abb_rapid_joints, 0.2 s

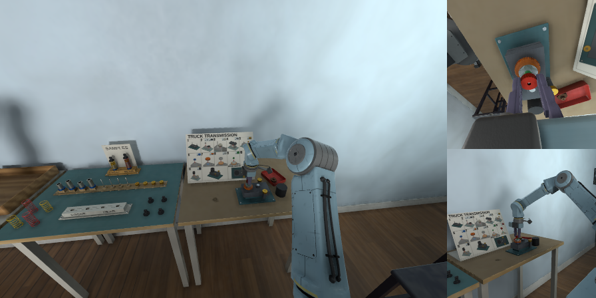R joints 22 46 32 83 -45 69 -91, 649 -31 914, 0 0 -100, 100 -3 0, 23. Torso joints 476. Camera 30 174 1488, 86 -10 -51, -11 -99 0
MoveAbsJ [21.7,46.2,31.9,82.8,-45.1,68.6,-91.1], vmax, fine, tool0;
g_MoveTo 22.7;
Set_torso [476.3];

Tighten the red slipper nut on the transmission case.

MoveAbsJ [17.9,45.0,26.0,82.5,-39.8,67.0,-66.5], vmax, fine, tool0;
g_MoveTo 0.0;
